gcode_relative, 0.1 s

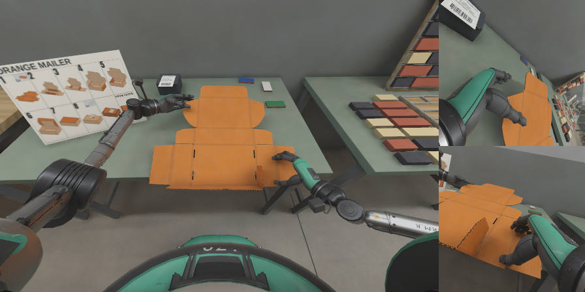R 367 -210 865, 39 50 -77, 90 -1 44, 72, tips 17 4 125, 21 91 126, 4 90 126, -12 92 122, -28 93 108. L 668 132 942, -1 -99 -12, -96 -2 29, 96, tips 15 12 123, 21 -105 124, 4 -106 125, -13 -107 122, -28 -104 102. Base. Head 0 48. Camera 111 0 1340, 61 0 -79, 0 -100 0

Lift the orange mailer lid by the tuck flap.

T1 G91 G1 X-0.5 Y-0.1 Z0.1 A0.0 B-1.3 C0.0 S76.9
T2 G91 G1 X0.7 Y-2.8 Z-2.3
